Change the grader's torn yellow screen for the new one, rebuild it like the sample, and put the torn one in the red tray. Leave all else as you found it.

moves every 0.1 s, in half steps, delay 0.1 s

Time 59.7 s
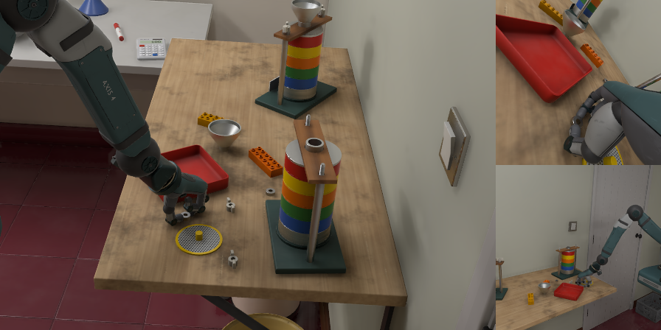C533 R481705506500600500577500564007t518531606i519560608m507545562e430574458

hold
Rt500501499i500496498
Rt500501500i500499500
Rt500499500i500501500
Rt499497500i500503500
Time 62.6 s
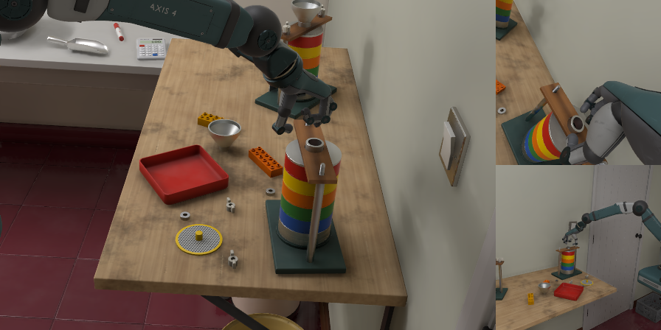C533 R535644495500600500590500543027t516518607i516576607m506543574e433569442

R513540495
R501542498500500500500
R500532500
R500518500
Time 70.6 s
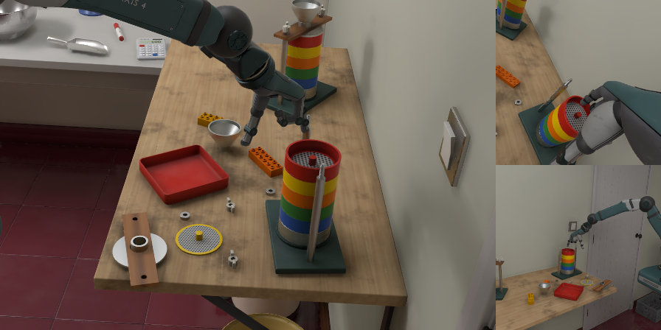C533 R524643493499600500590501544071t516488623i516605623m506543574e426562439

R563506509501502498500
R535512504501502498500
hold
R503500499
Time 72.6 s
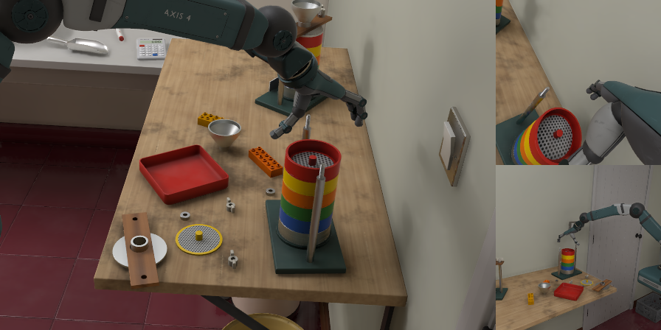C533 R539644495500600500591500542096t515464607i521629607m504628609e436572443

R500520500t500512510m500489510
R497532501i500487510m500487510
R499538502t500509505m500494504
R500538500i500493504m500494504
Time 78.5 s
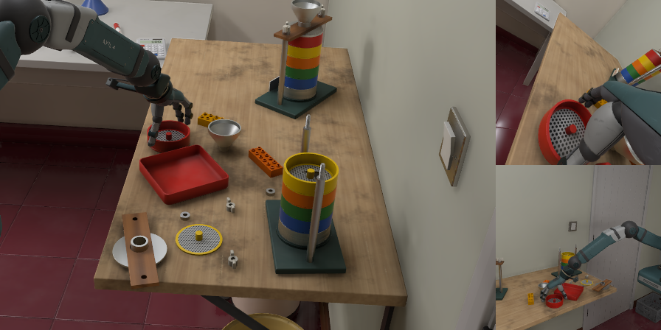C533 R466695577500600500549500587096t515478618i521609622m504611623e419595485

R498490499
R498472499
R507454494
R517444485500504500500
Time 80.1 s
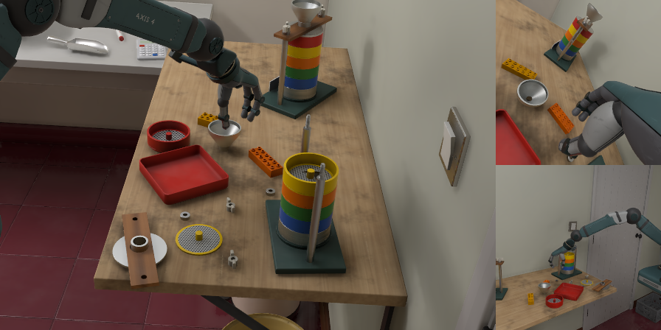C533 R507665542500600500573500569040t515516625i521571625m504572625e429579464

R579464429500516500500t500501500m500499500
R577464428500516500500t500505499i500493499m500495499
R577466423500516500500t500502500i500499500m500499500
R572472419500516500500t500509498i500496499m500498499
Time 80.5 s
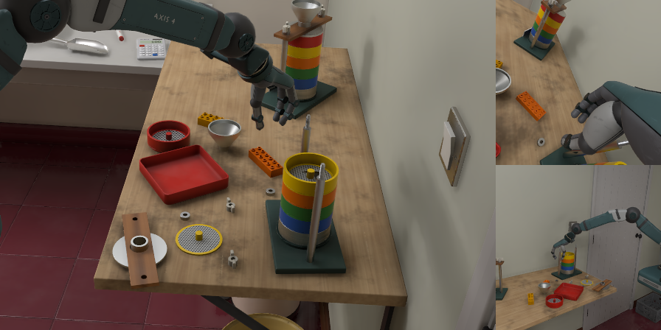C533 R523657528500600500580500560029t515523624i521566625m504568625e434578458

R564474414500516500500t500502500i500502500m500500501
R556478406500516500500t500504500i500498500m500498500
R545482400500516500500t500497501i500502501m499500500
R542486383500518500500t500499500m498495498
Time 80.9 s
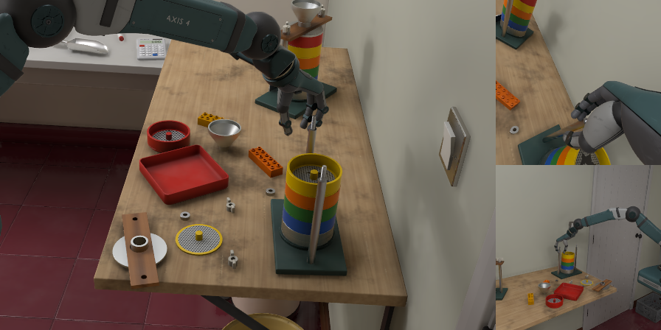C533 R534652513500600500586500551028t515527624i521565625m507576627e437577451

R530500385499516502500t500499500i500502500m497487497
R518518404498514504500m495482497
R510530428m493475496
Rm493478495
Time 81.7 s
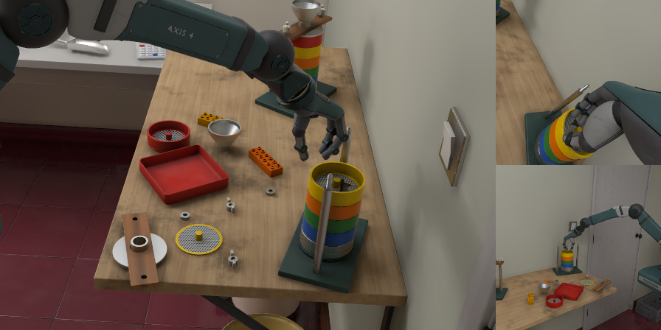C533 R539653493500600500591500541025t515526624i521567625m503564624e438573443

R503490503t500498500i500502500m501504501
R511472509
R525452517
R538434524500498500500
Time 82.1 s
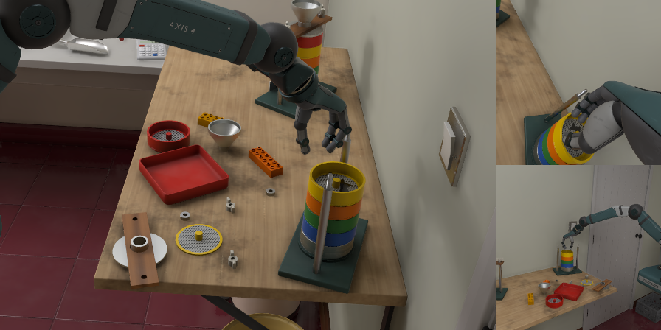C533 R541649495500600500591500542030t515525624i521569625m504569625e438574443

R551434534
R560456544
R555488540
R538516529501498498500
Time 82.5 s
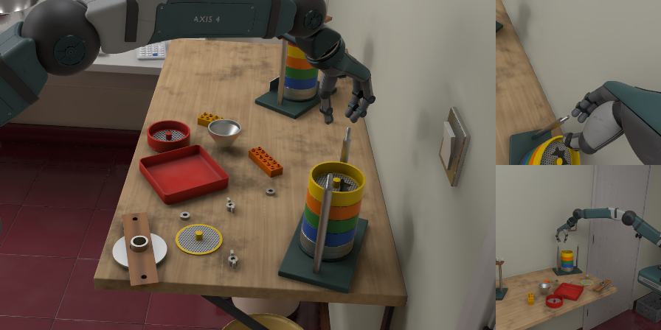C533 R551638503499600500590501543030t515524624i521569625m505569625e446585448

R520532515
R508544506
R504550502
R502554501
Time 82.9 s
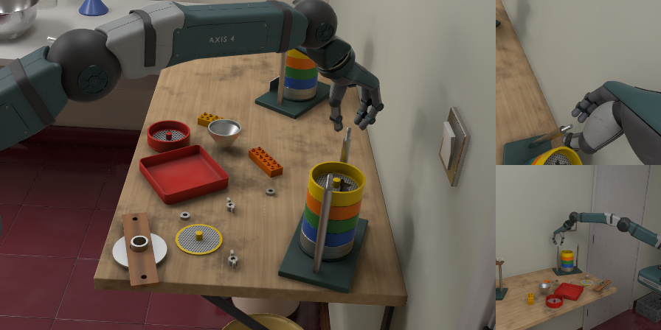C533 R555646505500600500590500543030t515524624i521569625m505569625e451596451

R500546500
R498536499
R500522500
hold
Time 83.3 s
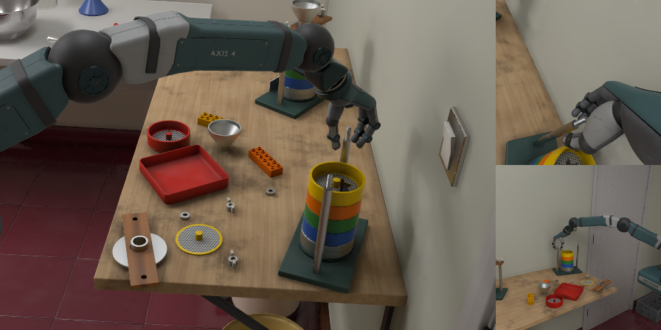C533 R555655505500600500590500543030t515524624i521569625m505569625e451596451

hold
Rt500505500i500496500m500495500
hold
Ri500496500m500495500
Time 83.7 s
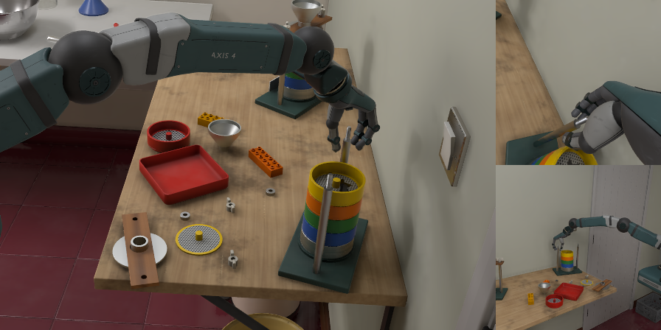C533 R555655506500600500590500543026t515526624i521567625m505567625e451597451

Rt500504500i500496500m500495500
Ri500496500m500495500
Rt500503500i500496500m500495500
Rt500503500i500495500m500495500
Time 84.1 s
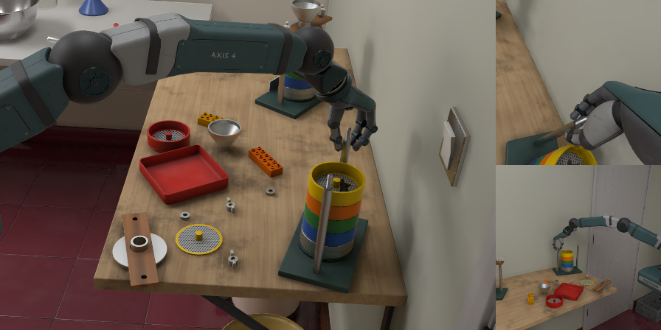C533 R555655506500600500590500543016t515531624i521563625m505561625e451597451

Rt500504500i500495500m500495500
Rt500501500i500495500m500495500
Rt500499500i500499500m500495500
Rt500502499i500499499m500499499
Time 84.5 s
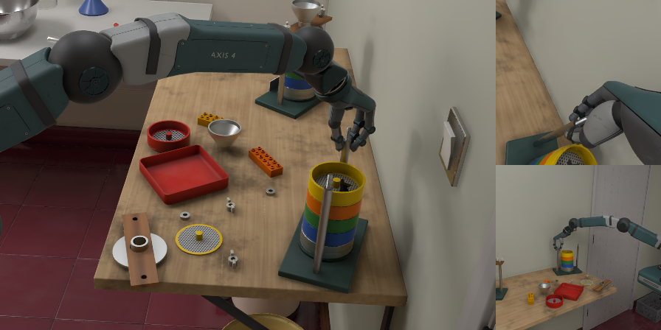C533 R556655506500600500590500543010t515532625i521558626m505555626e451597451

Rt501511497i499494498m500498498
R498500499t501518494i499489496m500496497
hold
Ri499489496
Rt502515495m500495498
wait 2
R501496498
R499494497
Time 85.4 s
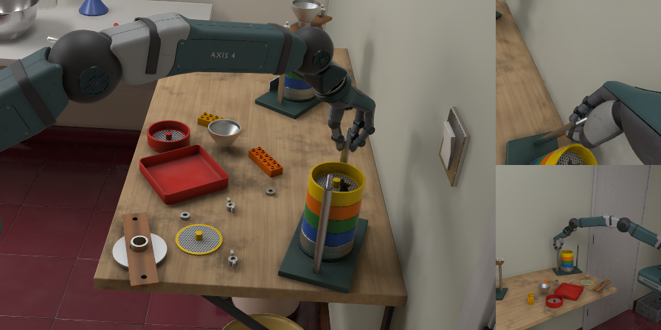C533 R555655506500600500590500543006t515534624i521557625m504554625e451596451

R497492497
R494490498t502517494i499488495
R488490502t502519493i499486494m501494497
R482490506500498500500t502521492i499484493m501493496
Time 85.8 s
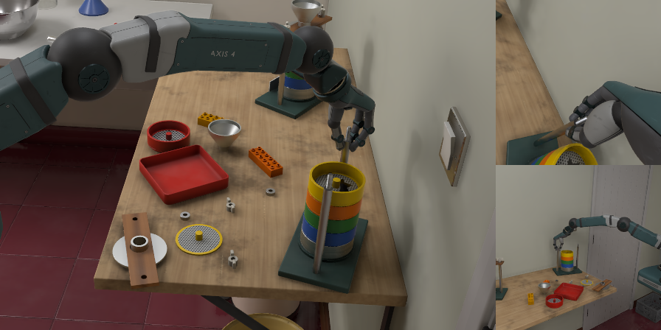C533 R555655505500600500590500543006t515536624i521558626m504555625e451595451

R479490509t503519493i499483493
R476490512500498500500i499482493m500490495
R477490514500498500500
R479492515500496500500
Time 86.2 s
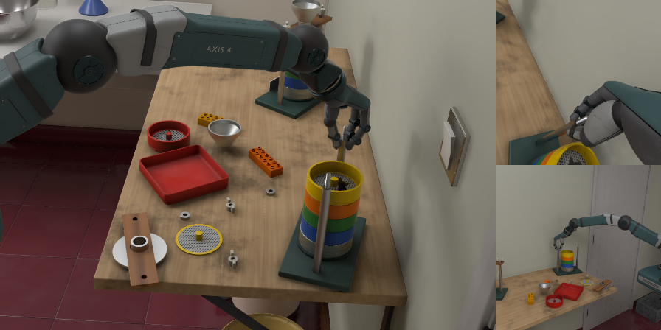C533 R553655506500600500590500544006t514537623i520559626m503556626e449592451

hold
hold
hold
hold
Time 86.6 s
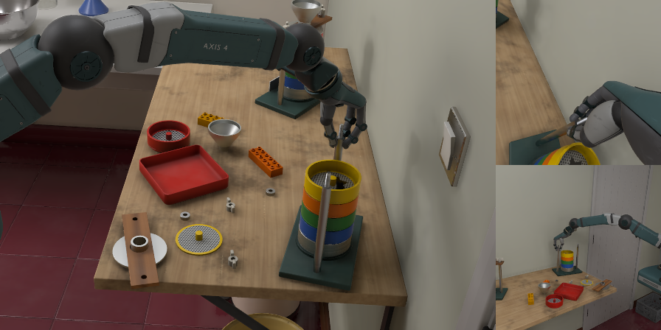C533 R551655507500600500589500545005t514537623i520558626m502556626e448591451

R488490502
R487488501
R481488503
R477488508500498500500
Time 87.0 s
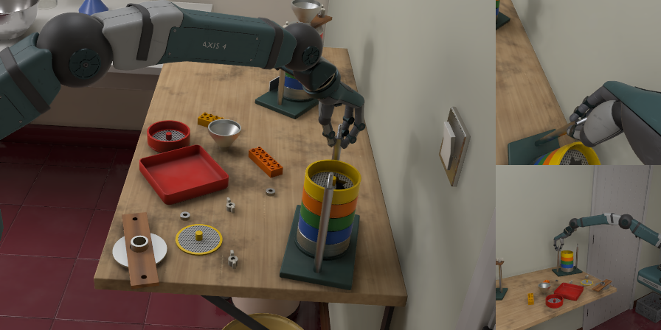C533 R550655508500600500589500546005t514538623i520559626m502557626e448590451

R474488511m502488494
R471488514500496500500
R471490514
R472492515
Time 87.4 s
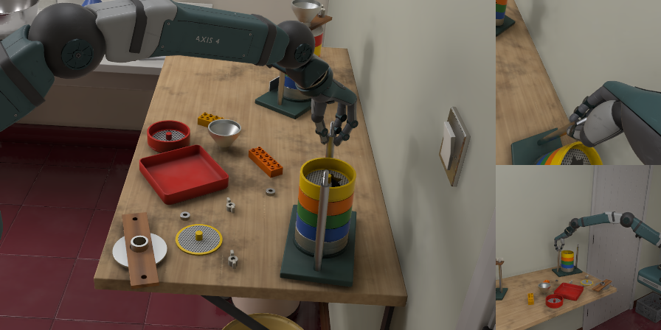C533 R547654509500600500588500547005t514538623i520558626m502557626e446587451

R478494512500498500500
R480494511
hold
hold
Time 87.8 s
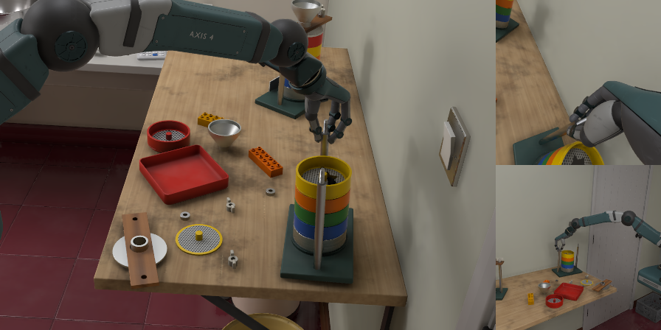C533 R544654510501600500588499548005t514537623i520558626m502557626e444585451

hold
Rt503517493m503487493
R489494506
R486494507
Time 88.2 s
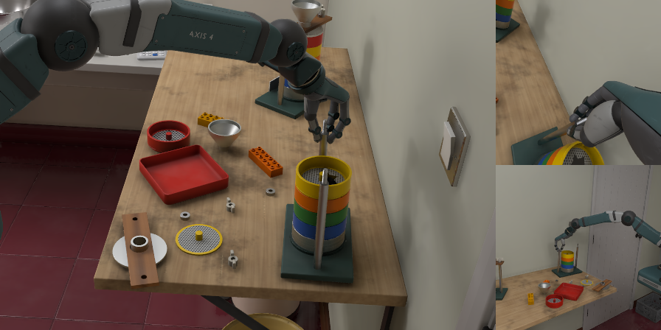C533 R544654510500600500588500548005t514537623i520558626m503558626e444585451

R481492509499498502500m501488494
R474492511
R469492513500496500500
R467494512t504516494m502486493
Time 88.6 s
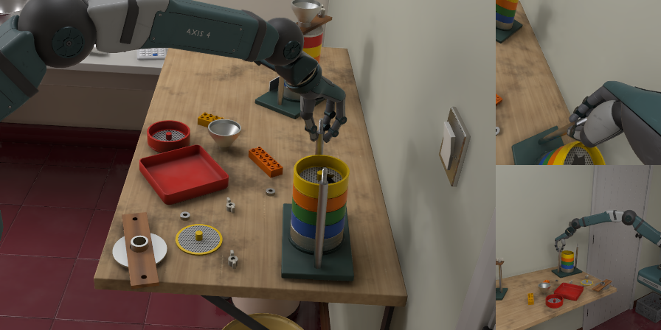C533 R542654511500600500587500549006t513537623i520557625m503558626e443583451

R469496513
R473496513499498502500m502487493
R478498512
R485500511
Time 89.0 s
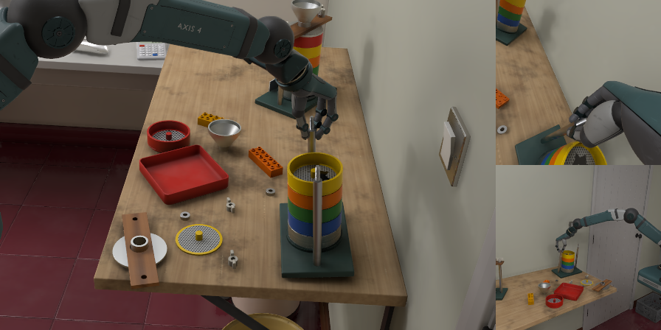C533 R538653512501600500586499550006t513536624i520556625m504558626e440580451

R493502508
R500504506
R502506505499502502500
R501504503
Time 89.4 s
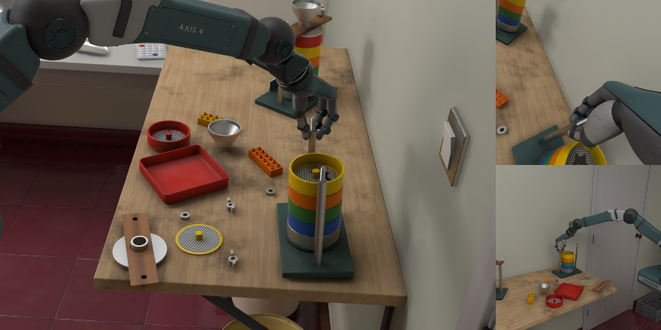C533 R539654512501600500586500550006t513537623i520556625m505559626e441581451

R499504502t506517494i500486494m500486493
R497502501
R496502500m501484492
hold
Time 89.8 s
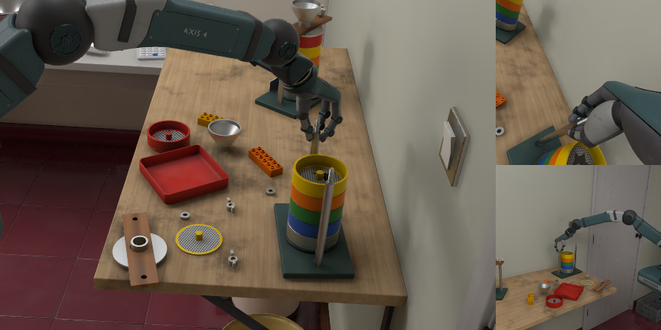C533 R541655512500600500587500550005t513537623i522555625m503559626e442583452

Rt506518494i498487495m501483492
hold
hold
Rt505514495i498491496m501488494
Rt500505498i500498499m501496498
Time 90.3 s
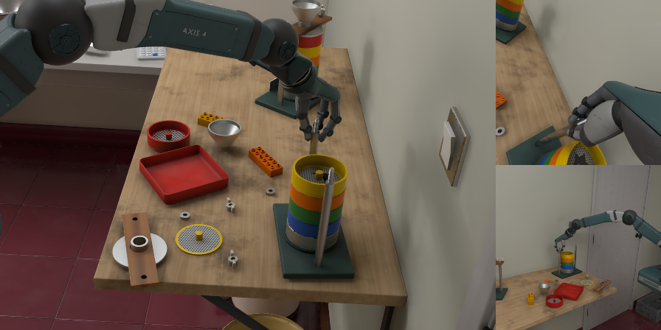C533 R540655513500600500587500550004t515537624i522553625m503557626e442583452

Rt498499500i501502500m501502500
Rt498497500i501504500m501504500
Rt499495500i500505500m500505500
R500500500t500486500i501515500m500511499
Rt501489500i500517500m500512499
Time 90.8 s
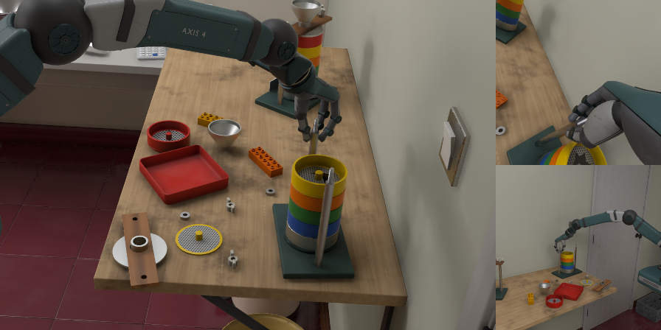C533 R540655512500600500587500550011t514533624i522558625m504562626e442583452

Rt501493500i499510500m500507499
Ri498502501m500501500
hold
R501500498
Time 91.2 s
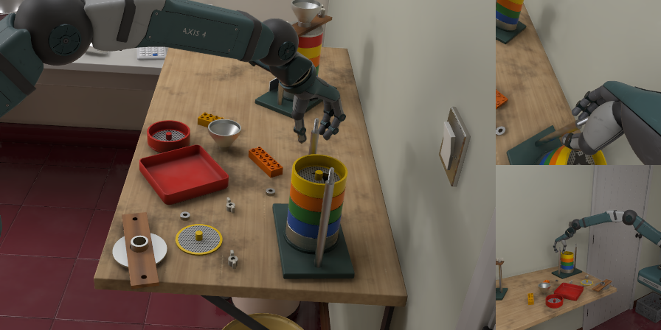C533 R540655512500600500587500550034t515523624i522572625m504572625e442583452

R506496485500504500500
R514494471500506500500
R517492459500506500500
R515494452500508500500i500498499
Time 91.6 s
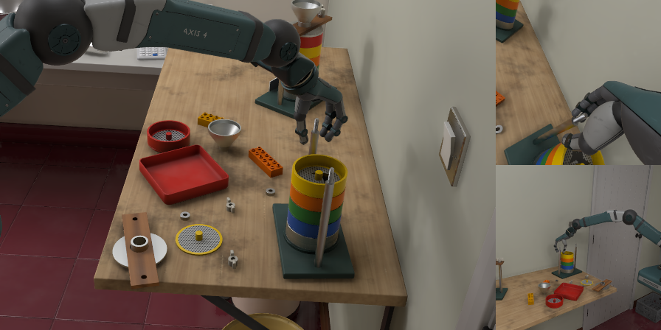C533 R542654510500600500588500548033t515523624i521570626m504571626e442583451

R508494445500508500500t501505499i500495499m500498499
R502496436500510500500t500503500i500498500m500497500
R498494443500508500500t501507499i500496499m500497499
R494498456500506500500t501513497i500492498m500495499
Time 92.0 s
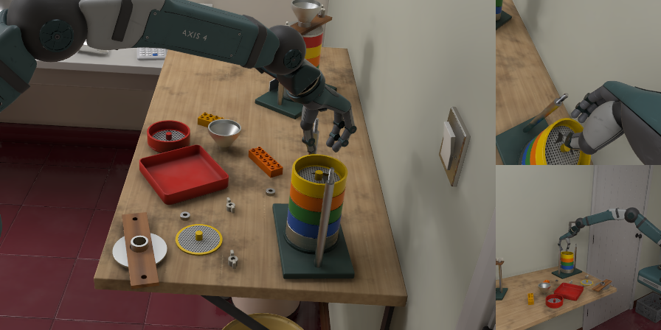C533 R543653499500600500590500543027t515526624i521567625m504569625e442579446

R496500477t500501500i500498500m500499500
Rt499495501i500504501m500501500
Rt499492502m500502501
hold
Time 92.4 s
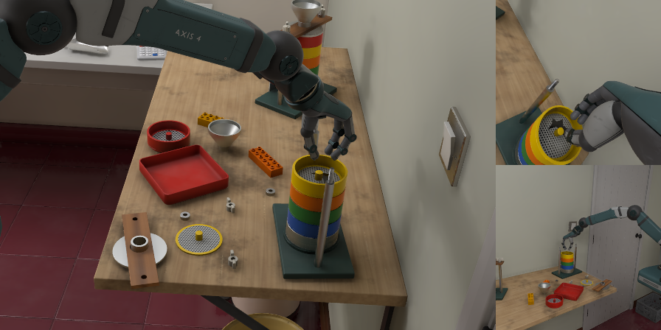C533 R543653493500600500592500540021t515530623i521564625m504567625e440576443

R498502499
R499516497
R499530497
R499542497
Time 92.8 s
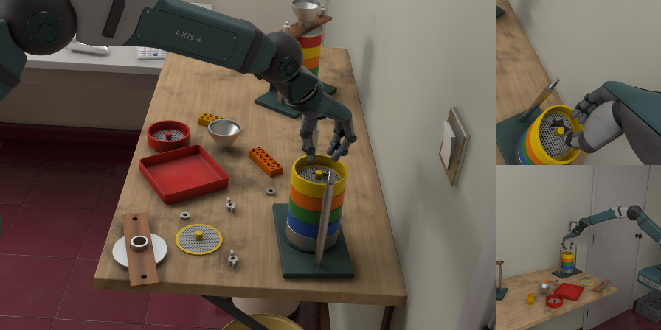C533 R542654493500600500592500540027t515526624i521568625m504568625e440576443

R499542497
R499534497
R500526500
R500514500
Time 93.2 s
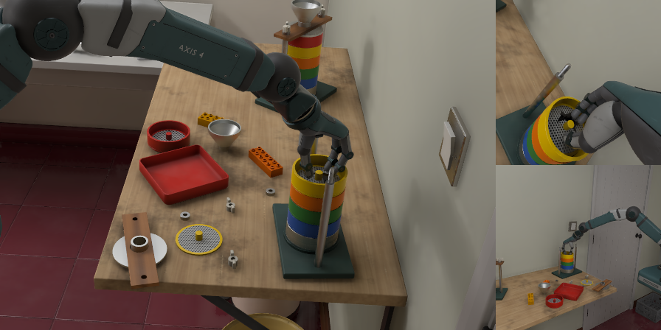C533 R542662492500600500592500540027t515526624i521568625m504568625e442578444

R500504500
hold
Rt500505500i500496500m500495500
hold
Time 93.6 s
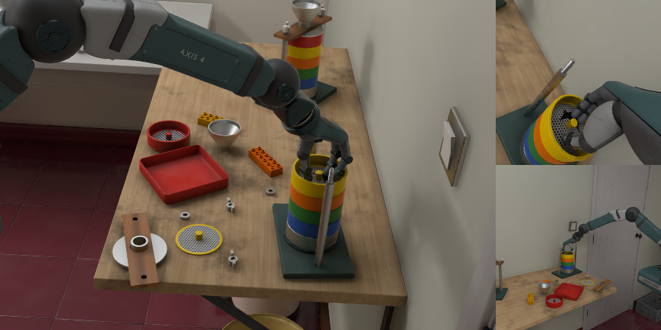C533 R542664492500600500592500540027t515526624i521568625m504567625e442579444

Rt500505500i500496500m500495500
Rt500504500i500496500m500495500
Rt500504500i500496500m500495500
Rt500504500i500496500m500495500
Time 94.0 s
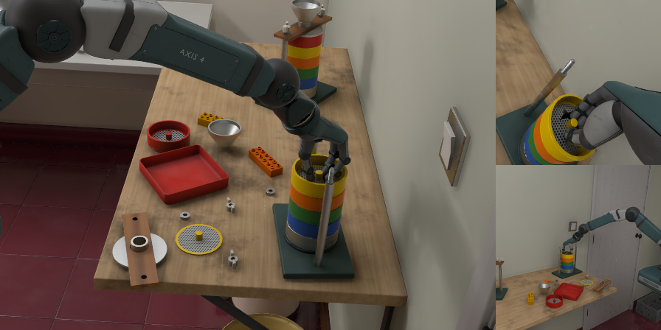C533 R542664492500600500592500540015t515531624i521562625m504561626e442579444

Rt500504500i501500500m500495500
Rt500504500i500501500m500495500
Rt500505500m500494500
Rt500505500
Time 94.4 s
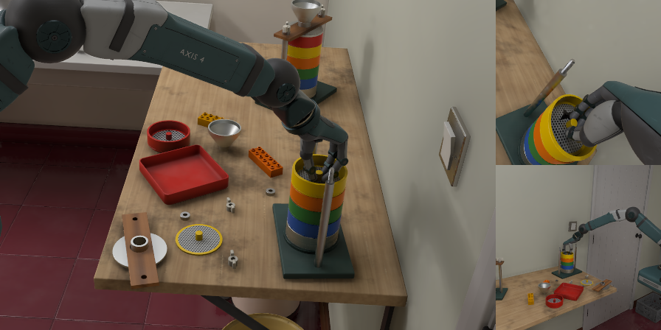C533 R542664492500600500592500540008t515535625i521562626m504554626e442579444

Rt501503499i500497499m500500499
Rt501506497i500493498m500500498
Rt501510496i499490497m500499498
hold
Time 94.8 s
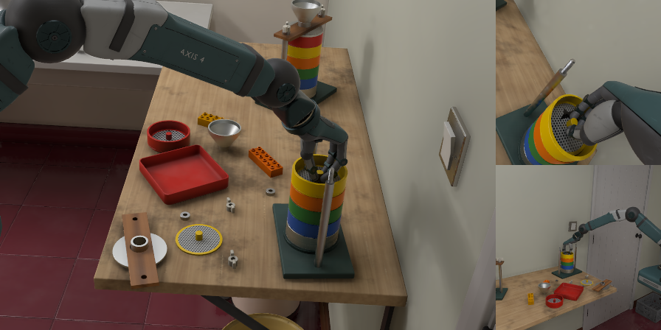C533 R542664492500600500592500540005t515537624i521562625m504552624e442579444

hold
Rt502510497m500499500
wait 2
R500500496
R499500491
R499500487500502500500
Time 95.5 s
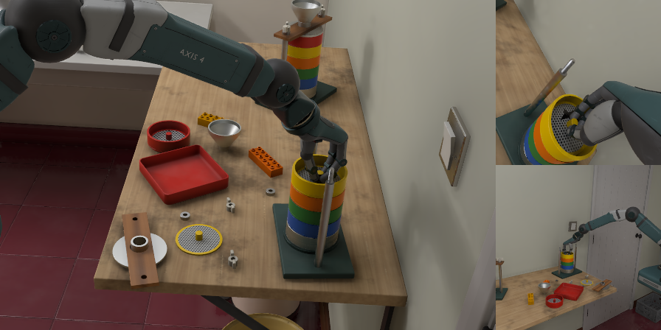C533 R542664492500600500592500540003t514538624i521561625m504551624e442578444

R499500487
R498500488
R499500491
hold
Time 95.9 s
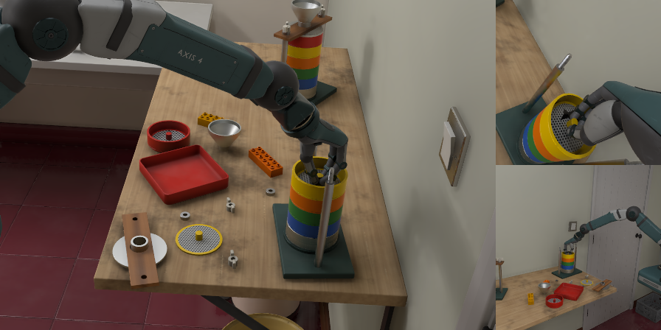C533 R542664490500600500592500539003t514538624i521561625m504551624e442577443

hold
R501500503
R501500507
R501500507
R500500504
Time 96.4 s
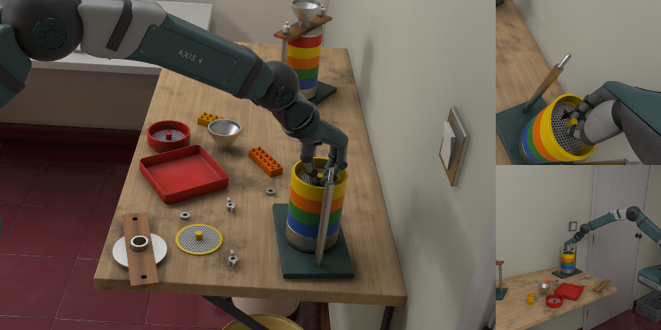C533 R542664490500600500592500539003t514538624i521561625m504551624e442578443

hold
R498500499
hold
hold
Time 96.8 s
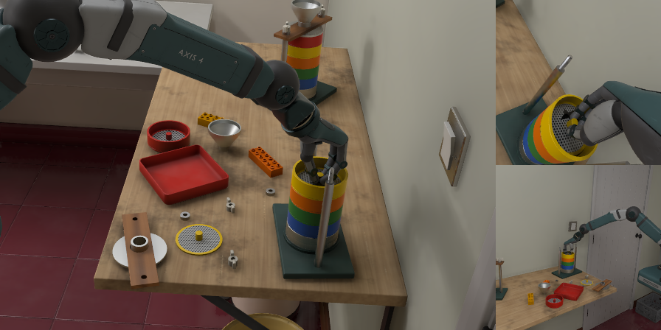C533 R542664491500600500592500539003t514538624i521561625m504551624e442578443

R501500498
hold
hold
hold
R500486500
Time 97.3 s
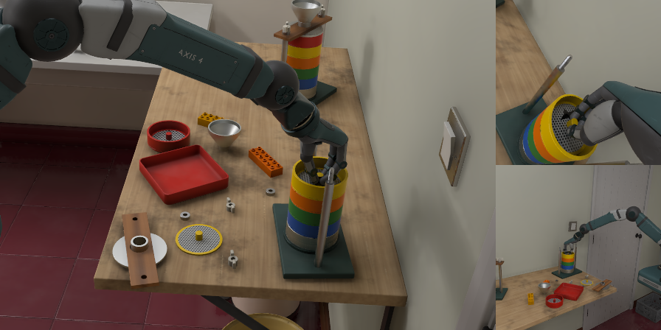C533 R542664490500600500592500539003t514538624i521561625m504551624e442578443

R500472500
R500464500
R498462499
R492456503
